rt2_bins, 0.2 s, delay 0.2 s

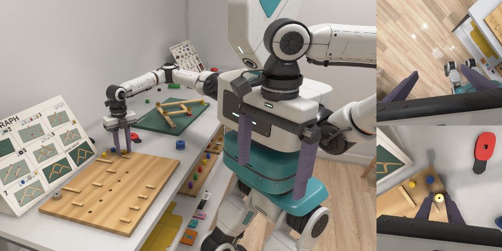R 365 -482 815, 0 0 -100, -100 4 0, 35. L 349 268 1107, 0 0 -100, 0 -100 0, 128. Base. Camera 749 570 1442, -51 -74 -43, -82 57 -2

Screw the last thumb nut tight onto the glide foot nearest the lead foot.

0 128 128 128 128 128 128 254 128 128 128 128 128 128 0 128 128 128
